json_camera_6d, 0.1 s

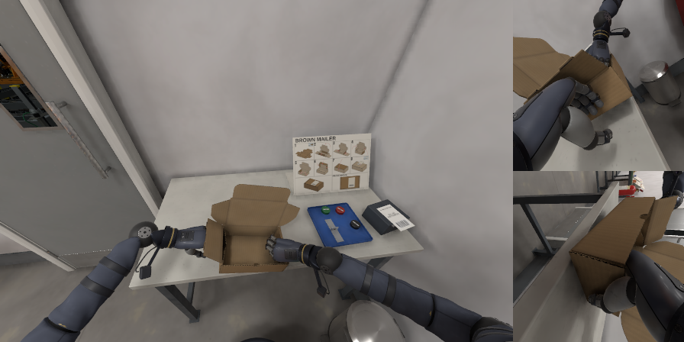R 79 292 670, -16 5 99, -98 7 -16, 14, tips 12 29 126, 21 57 123, 4 60 124, -13 60 121, -28 61 109. L -159 286 600, 36 67 65, -92 37 12, 36, tips 15 -17 124, 21 -72 125, 4 -65 123, -12 -72 121, -27 -79 109. Base. Camera 1456, 0 -77 -63
{"right": {"position": [0.079, 0.292, 0.670], "rotation": [0.075, 0.996, -0.042, -0.984, 0.067, -0.165], "gripper": 0.014, "thumb": [0.012, 0.029, 0.126], "index": [0.021, 0.057, 0.123], "middle": [0.004, 0.060, 0.124], "ring": [-0.013, 0.060, 0.121], "little": [-0.028, 0.061, 0.109]}, "left": {"position": [-0.159, 0.286, 0.600], "rotation": [0.158, 0.638, -0.753, -0.920, 0.373, 0.123], "gripper": 0.036, "thumb": [0.015, -0.017, 0.124], "index": [0.021, -0.072, 0.125], "middle": [0.004, -0.065, 0.123], "ring": [-0.012, -0.072, 0.121], "little": [-0.027, -0.079, 0.109]}, "base": [0.000, 0.000, 0.000]}

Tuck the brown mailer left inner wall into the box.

{"right": {"position": [0.065, 0.294, 0.670], "rotation": [0.062, 0.997, -0.046, -0.987, 0.054, -0.150], "gripper": 0.000, "thumb": [0.017, 0.055, 0.118], "index": [0.020, 0.056, 0.122], "middle": [0.004, 0.060, 0.124], "ring": [-0.013, 0.060, 0.121], "little": [-0.027, 0.060, 0.109]}, "left": {"position": [-0.144, 0.314, 0.617], "rotation": [0.123, 0.628, -0.769, -0.975, 0.221, 0.025], "gripper": 0.055, "thumb": [0.015, -0.017, 0.124], "index": [0.022, -0.085, 0.126], "middle": [0.005, -0.091, 0.126], "ring": [-0.013, -0.079, 0.122], "little": [-0.028, -0.079, 0.109]}, "base": [0.000, 0.000, 0.000]}
